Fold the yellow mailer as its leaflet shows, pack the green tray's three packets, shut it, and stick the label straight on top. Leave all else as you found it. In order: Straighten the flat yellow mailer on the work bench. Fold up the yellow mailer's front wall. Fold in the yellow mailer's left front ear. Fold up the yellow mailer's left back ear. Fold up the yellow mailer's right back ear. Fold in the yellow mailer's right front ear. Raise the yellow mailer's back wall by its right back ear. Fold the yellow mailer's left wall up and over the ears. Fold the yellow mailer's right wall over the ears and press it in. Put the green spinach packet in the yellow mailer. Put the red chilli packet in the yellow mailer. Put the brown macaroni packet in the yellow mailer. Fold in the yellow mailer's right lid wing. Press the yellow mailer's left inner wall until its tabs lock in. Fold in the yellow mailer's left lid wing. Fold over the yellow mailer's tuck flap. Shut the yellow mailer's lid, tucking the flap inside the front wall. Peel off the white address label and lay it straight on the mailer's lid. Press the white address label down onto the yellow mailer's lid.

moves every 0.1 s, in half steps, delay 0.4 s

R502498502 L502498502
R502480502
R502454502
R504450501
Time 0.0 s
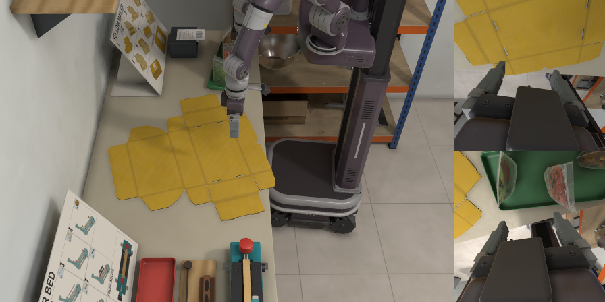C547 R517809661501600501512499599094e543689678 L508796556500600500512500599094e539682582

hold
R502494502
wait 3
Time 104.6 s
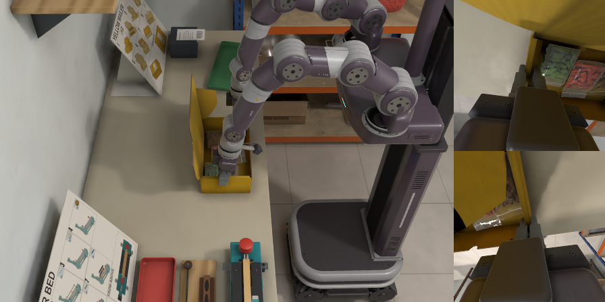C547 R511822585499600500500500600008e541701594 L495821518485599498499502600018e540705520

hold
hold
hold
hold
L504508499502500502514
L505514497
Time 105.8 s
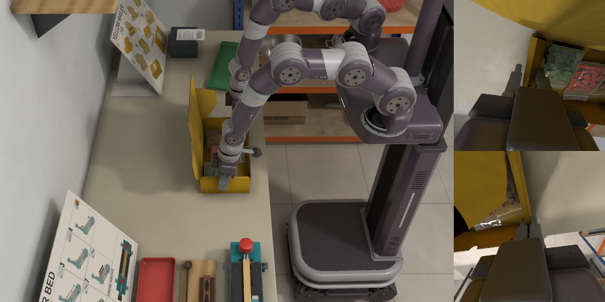C547 R511821585499600500500500600008e541701594 L496825518484599499499501600032e540707520

L500500498500500510494
L503500496498500514497
L503500496498500516500
L503500496497500518500
hold
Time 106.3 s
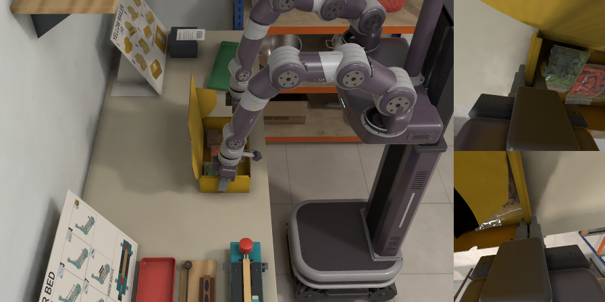C547 R512822585499600501500499600008e541701594 L495828518482598500499500600018e539710520

hold
L505502497500500502500
hold
hold
L505502497498500512500
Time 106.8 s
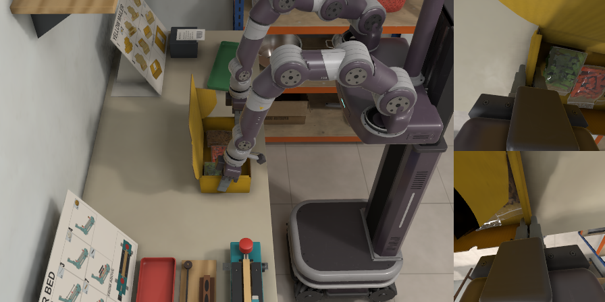C547 R512822585500600501499499600008e541701594 L495828518471596499499501600018e540709520

L503502496499500522500
L501502494494498523500
L497504491489494520500
L496504489485492518500
L498504490483492516500
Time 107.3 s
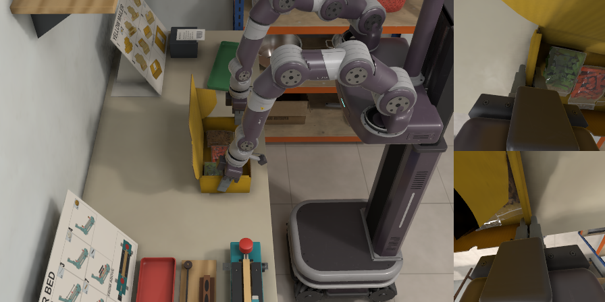C547 R512822585500600501499499600008e541701594 L495828518465594499499501600018e541709520

L499512492488494510500
L501522496
L502526498
L502526498
L502526498
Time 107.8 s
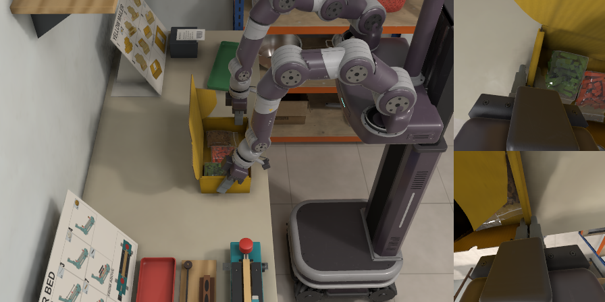C547 R512822585500600500500500600008e541701594 L494828516451586490495509599018e541711522

L502528498
L502528498
hold
hold
hold
